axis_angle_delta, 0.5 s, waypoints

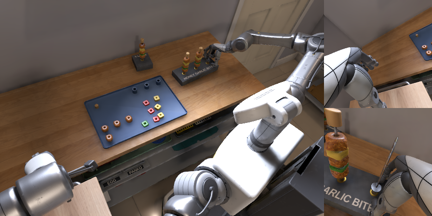R 550 -460 42, 9 33 -94, 98 -20 2, 25, tips 15 22 122, 17 80 123, 7 46 76, -11 44 67. L 360 504 324, 0 0 -100, -100 0 0, 104, tips 9 10 133, 25 -112 135, 6 -113 135, -11 -113 131. Camera 33 485 967, 39 -45 -80, -69 -72 6

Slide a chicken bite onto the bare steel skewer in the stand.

right position: -0.5 1.0 14.3; rotation: 0.57 -0.69 -0.44 0.1; gripper: 2.2; thumb: 0.1 0.2 0.1; index: 0.1 -0.2 0.1; middle: 0.0 0.1 0.5; ring: 0.0 0.0 0.4
left position: -0.1 0.0 0.0
